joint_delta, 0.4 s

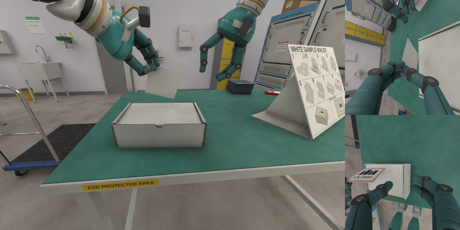R joints 92 55 -64 82 -81 73 -47, 591 -119 192, 16 37 -91, 7 -93 -37, 40, tips 0 -29 145, 12 29 147, -12 28 147. L joints 110 64 -102 119 26 -37 108, 572 55 211, 71 -47 -53, -59 0 -80, 0, tips 0 5 145, 12 -3 145, -12 -6 147. Torso joints 460. Base. Head 0 26. Camera 199 -1 238, 90 0 -43, 0 -100 0

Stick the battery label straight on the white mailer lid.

R500500500500500500500501t500500500i500500500m500500500 L411538545471417648499500t500490495i500507497m500508497 B500500500
